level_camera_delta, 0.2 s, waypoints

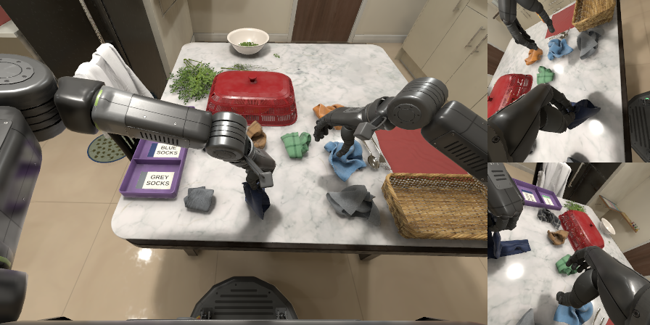R 231 436 386, 0 100 0, -57 0 82, 57, tips 15 11 124, 21 82 125, 4 83 125, -13 83 122, -27 85 109. L 29 495 293, -17 98 -12, -79 -21 -57, 0, tips 17 -46 122, 20 -60 126, 3 -57 125, -13 -51 122, -28 -54 109. Base. Head 0 52. Camera 643, 0 80 60, 100 0 0

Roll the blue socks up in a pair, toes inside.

R500500500500500500499t500500500i500500500m500500500r500500500l500500500 L510450530503490496500t502477487i500519492m501509496r500499500l500499500 B500499500 E499499
